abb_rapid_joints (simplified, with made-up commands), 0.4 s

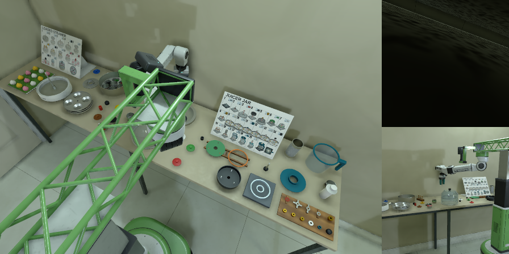R joints -51 80 77 49 -74 -93 -26, 920 250 1008, 0 0 -100, 49 -87 0, 59. Torso joints 485. Base. Camera -86 -280 1977, 57 24 -79, 45 -89 4
MoveAbsJ [-50.9,79.8,77.4,49.3,-74.2,-92.9,-26.2], v10, fine, tool0;
g_MoveTo 58.6;
Set_torso [484.5];
Set_base [0.0,0.0,0.0];

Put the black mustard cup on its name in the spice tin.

Set_base [1.1,-7.4,0.0];
